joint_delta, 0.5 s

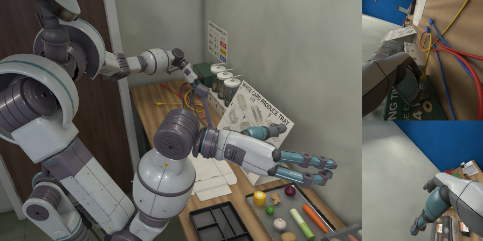R joints 40 9 21 135 6 -83 80, 661 -403 1327, 91 35 -20, 35 -93 -2, 119, tips 21 -14 152, 30 130 154, 6 130 155. L joints 18 58 16 46 107 -78 -144, 518 858 842, 62 13 -77, -24 97 -3, 3, tips 27 -41 132, 27 -73 134, 8 -56 78. Torso joints 538. Base. Camera 445 -932 1730, -3 85 -53, 100 0 -6

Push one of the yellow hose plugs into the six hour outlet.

R498499499499499502500500t500500500i500500500m500500500 L491501505504500502510497t500481491i504519489m500500500 B501500498
